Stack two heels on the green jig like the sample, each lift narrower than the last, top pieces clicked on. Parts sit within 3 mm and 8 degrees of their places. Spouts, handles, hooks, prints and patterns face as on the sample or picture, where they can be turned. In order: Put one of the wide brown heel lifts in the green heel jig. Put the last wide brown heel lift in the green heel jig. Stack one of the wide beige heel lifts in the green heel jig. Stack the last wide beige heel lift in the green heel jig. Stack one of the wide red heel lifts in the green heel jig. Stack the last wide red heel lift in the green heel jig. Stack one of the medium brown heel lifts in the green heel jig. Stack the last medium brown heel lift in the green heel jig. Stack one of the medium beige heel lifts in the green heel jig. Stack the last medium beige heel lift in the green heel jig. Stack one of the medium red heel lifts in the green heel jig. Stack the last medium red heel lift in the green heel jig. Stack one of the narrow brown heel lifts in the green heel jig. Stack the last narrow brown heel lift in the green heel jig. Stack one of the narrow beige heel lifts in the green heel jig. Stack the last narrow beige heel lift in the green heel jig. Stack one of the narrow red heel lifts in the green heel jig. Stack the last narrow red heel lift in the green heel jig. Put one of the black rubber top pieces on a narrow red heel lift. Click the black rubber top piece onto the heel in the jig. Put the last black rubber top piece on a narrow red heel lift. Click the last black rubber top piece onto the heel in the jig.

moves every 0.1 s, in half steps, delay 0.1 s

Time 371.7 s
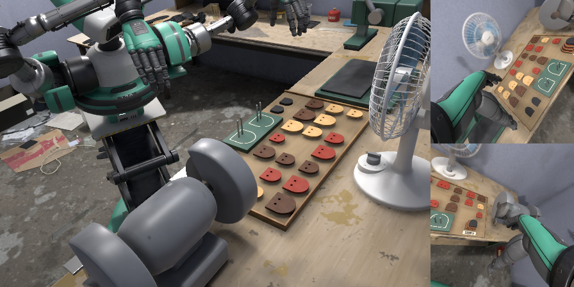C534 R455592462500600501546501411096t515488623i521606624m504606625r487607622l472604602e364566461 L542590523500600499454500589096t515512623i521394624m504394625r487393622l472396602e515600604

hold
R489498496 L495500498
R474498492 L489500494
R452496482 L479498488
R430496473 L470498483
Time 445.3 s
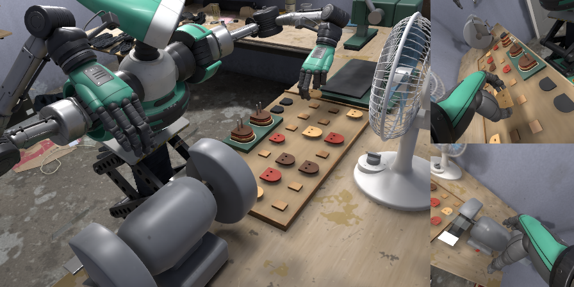C534 R452587390500600501579501439096t515488623i521606624m504606625r487607622l472604602e373598402 L555632499499600499562502579044t515485625i523426626m506425625r491460558l479460552e537605588

L385494480r499499499l500499499
L390500485
L399504487e493494514
L423508491r500498499
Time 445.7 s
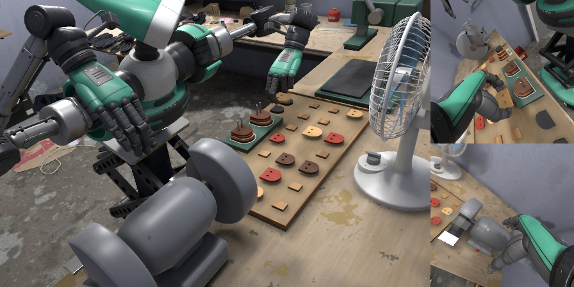C534 R452587390500600501579501439096t515488623i521606624m504606625r487607622l472604602e373598402 L529632495499600499562502579044t514485624i523426626m506425625r490459557l478459551e535605592

L450510496
L478508499
hold
L500500500
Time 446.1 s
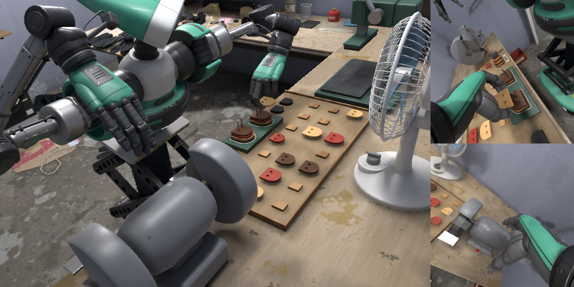C534 R452587390500600501579501439096t515488623i521606624m504606625r487607622l472604602e373598403 L523633494499600498562502579044t514485624i523426626m506425625r490457556l478458551e534605593

hold
L497500503500498500500
L483500512500496500500
L471502518500496500500
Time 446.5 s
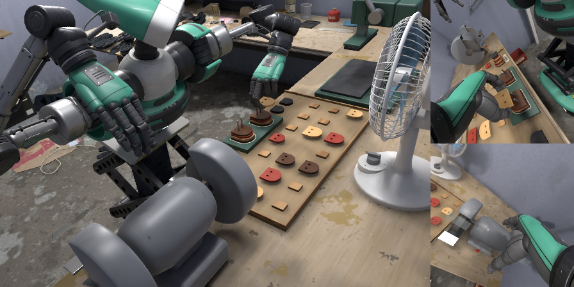C534 R452587390500600501579501439096t515488623i521606624m504606625r487607622l472604602e373598403 L522633495498600498561502579044t514485624i523426626m506425625r490457556l478458551e534605593

L478502514
L492504506500498500500
L498508501
L500514500
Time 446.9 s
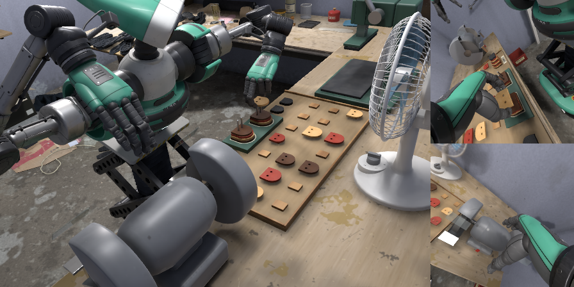C534 R452587390500600501579501439096t515488623i521606624m504606625r487607622l472604602e373598403 L518634497499600498560502580044t514485624i523426626m506425625r490457556l478458551e532606596

L500522500
L500530500
L500536500
L500534500
